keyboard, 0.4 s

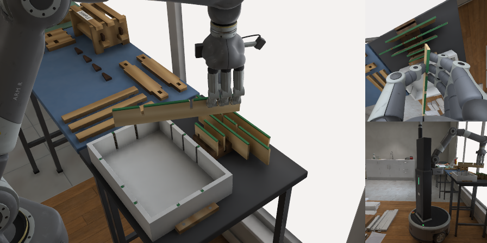R 61 584 827, -3 100 1, 15 2 -99, 0, tips 0 -10 175, 30 12 177, 0 12 178, -30 12 178. Base. Camera 800, -4 62 78, 100 6 0

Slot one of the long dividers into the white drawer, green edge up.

> a59 f1 s92 k2 e31 j1
